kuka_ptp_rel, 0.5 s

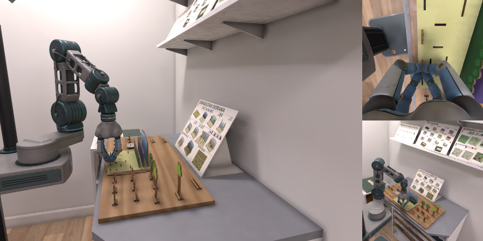R joints -42 95 -5 139 1 45 0, 325 -88 60, -1 -1 -100, 58 -81 0, 6, tips 0 -14 156, 11 0 156, 0 11 157, -14 0 156. Torso joints 571. Base. Camera 200 -1030 410, 42 88 -20, 90 -43 1

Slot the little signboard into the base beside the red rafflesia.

PTP_REL {A1 0.19, A2 -0.20, A3 1.57, A4 1.14, A5 -0.05, A6 -2.72, A7 0.08}
GRIP(0.0)
